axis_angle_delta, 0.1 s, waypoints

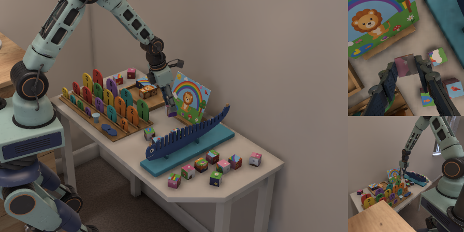R 556 10 119, 26 -1 -96, -5 -100 0, 35. Base. Camera -292 -1671 1312, 38 74 -55, 89 -45 1

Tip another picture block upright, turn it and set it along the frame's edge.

position: -0.2 0.7 -1.3; rotation: 0.75 -0.51 -0.42 0.8; gripper: 2.5
base: 0.0 0.0 0.0
